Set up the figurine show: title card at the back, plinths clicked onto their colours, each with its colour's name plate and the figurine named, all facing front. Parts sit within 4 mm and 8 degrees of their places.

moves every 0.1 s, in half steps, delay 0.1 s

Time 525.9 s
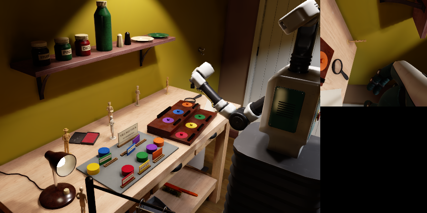C524 R566638641543573553439480577017t515531624i524563625m506563626r490540566l479539559e604653553

R467504474471498533500
R464500472471498533500
R464496469471498531500
R462494465469496529500
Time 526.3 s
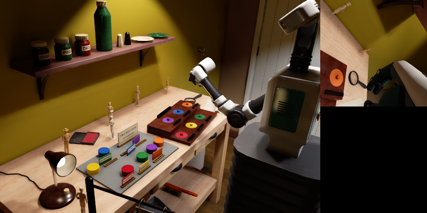C524 R559640636524589538443482580017t515531624i524563625m506563626r490540566l479539559e602650555

R460488461469496529500
R459486458468494528500
R462484457470494525500
R468484460474494520500
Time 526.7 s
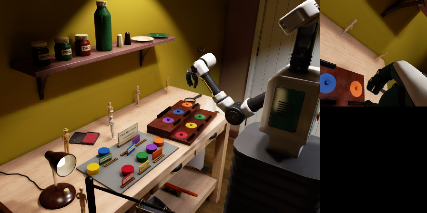C524 R550639628506598519443488581017t515531624i524563625m506563626r490540566l479539559e600647557

R476484469480496515500
R485488478487496510500
R493492487
R498496493496498502500
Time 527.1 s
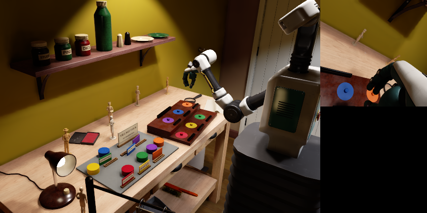C524 R546637623496600507441492581017t515531624i524563625m506563626r490540566l479539559e599646558

hold
hold
hold
B501503503
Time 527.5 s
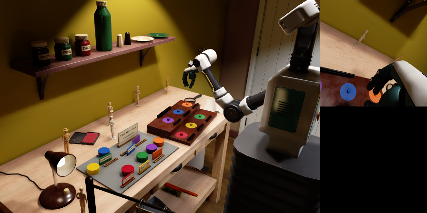C524 R545637623496600505441493580017t515531624i524563625m506563626r490540566l479539559e599646558

B503513513
B507528527
B510542540
B512553550
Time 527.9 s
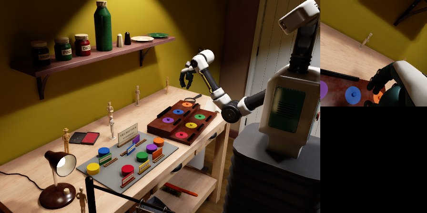C524 R534637615495600505437493577017t515531624i524563625m506563626r490540566l479539559e585646549

B512558555
B512560557
B512557555
B511550549
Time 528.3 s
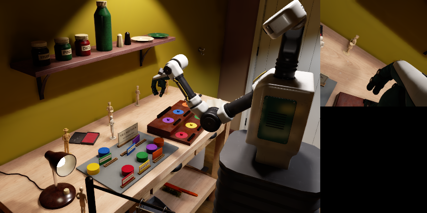C524 R493637579495600505425493566017t515531624i524563625m506563626r490540566l479539559e557646525

B508538537
B505525525
B502511511
hold
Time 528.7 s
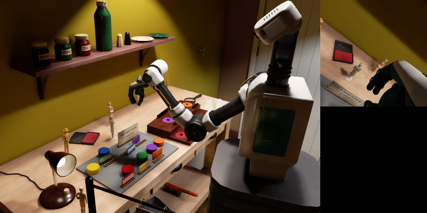C524 R474636555495600505419493558017t515531624i524563625m506563626r490540566l479539559e545646512

hold
R502498501
hold
hold
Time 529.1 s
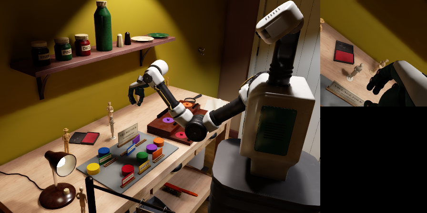C524 R476637558494600504419493558017t515531624i524563625m506563626r490540566l479539559e546646512

hold
hold
hold
hold
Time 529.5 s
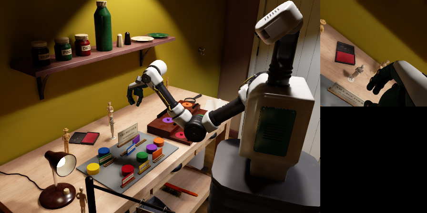C524 R475637556494600504419493558017t515531624i524563625m506563626r490540566l479539559e545646512

hold
hold
R494514501
R489534507
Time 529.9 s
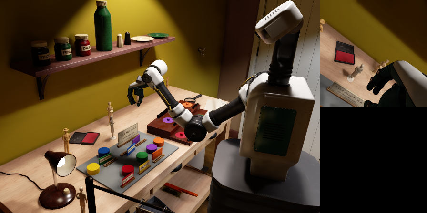C524 R475637557494600504419493558017t515531624i524563625m506563626r490540566l479539559e546646512

R480562515
R475580521
R470594525
R470598525502502501500
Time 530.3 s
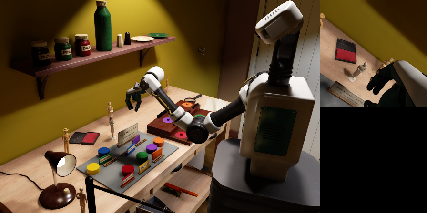C524 R471650560495600504419493558017t515531624i524563625m506563626r490540566l479539559e550649513

R469598524
R473598522
R479588517
R487572510
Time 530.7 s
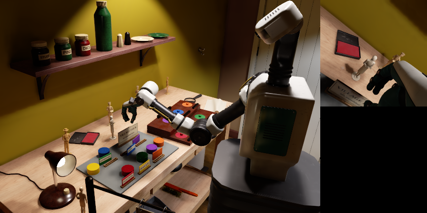C524 R465669565495600504420493559017t515531624i524563625m506563626r490540566l479539559e552652513

R495550503
R498530499
R500512497
hold
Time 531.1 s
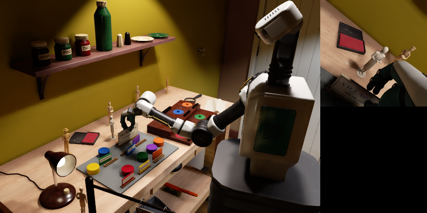C524 R463679567494600504420493559017t515531624i524563625m506563626r490540566l479539559e554653513

hold
hold
Rt500504500i500495500m500494500
hold
Rt500504500i500494500m500494500
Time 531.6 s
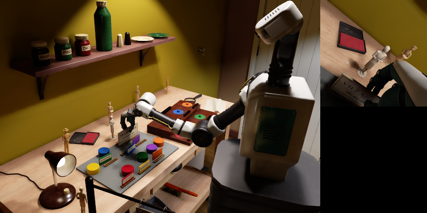C524 R463679567494600504420493559011t515533624i524560626m507559626r490540566l479539559e554653513

Rt500504501i500494500m500494500
Rt500503501i500494500m500494500
Rt500504500i500494500m500494500
Rt500507499
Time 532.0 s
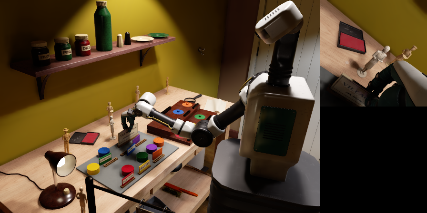C524 R463679567494600504420493559002t515536625i524553626m507553626r490540566l479539559e554653513

Rt500506498i499498499m500498498
Rt501511496i499497498m499496497r500500497l500500498
Rt501512495i499495497m499495496l501500497
Rt501511496
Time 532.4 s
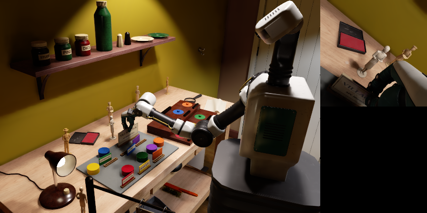C524 R463679567494600504420493559000t515538624i524553626m506553625r490540564l479539558e554653513

Ri498494498m500494498r500500497l501501497
Rt501511497
hold
Rm499494497r499500497l500500498
